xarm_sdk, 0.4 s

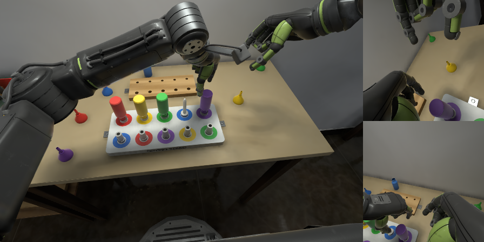R 456 -213 239, -8 59 -81, 100 1 -9, 37, tips 15 11 125, 15 83 126, 6 44 74, -10 40 66, -21 39 59. L 480 -120 138, -1 2 -100, -82 58 2, 36, tips 16 -12 124, 15 -81 125, 6 -44 69, -10 -42 59, -22 -41 54. Base. Camera 96 -11 484, 60 -6 -80, -10 -99 0
right.set_servo_cartesian([456.0, -212.8, 239.3, -173.9, -35.7, 87.0])
right.set_gripper_position(325)
right.move_thumb(15.3, 11.5, 124.6)
right.move_index(14.6, 82.7, 125.6)
right.move_middle(5.9, 43.6, 73.8)
right.move_ring(-10.2, 40.0, 66.1)
right.move_little(-21.5, 38.7, 59.3)
left.set_servo_cartesian([480.2, -120.2, 138.2, 178.8, 0.4, -125.2])
left.set_gripper_position(319)
left.move_thumb(15.8, -11.6, 124.1)
left.move_index(14.6, -81.3, 125.0)
left.move_middle(6.3, -43.9, 68.6)
left.move_ring(-10.0, -41.6, 59.5)
left.move_little(-22.1, -41.2, 53.9)
base.move(0.0, 0.0, 0.0)

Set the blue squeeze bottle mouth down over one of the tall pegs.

right.set_servo_cartesian([456.2, -212.5, 239.2, -173.9, -35.7, 87.0])
right.set_gripper_position(323)
right.move_thumb(14.9, 11.2, 124.6)
right.move_index(14.7, 82.8, 125.6)
right.move_middle(5.8, 43.4, 73.7)
right.move_little(-21.2, 38.6, 59.3)
left.set_servo_cartesian([546.5, -66.8, 147.5, 180.0, 0.1, -121.8])
left.set_gripper_position(316)
left.move_thumb(15.5, -12.0, 124.1)
left.move_index(14.6, -81.8, 125.6)
left.move_middle(6.3, -43.5, 74.4)
left.move_ring(-10.0, -40.3, 65.7)
left.move_little(-21.0, -39.2, 58.8)
base.move(-0.1, 0.2, 0.0)
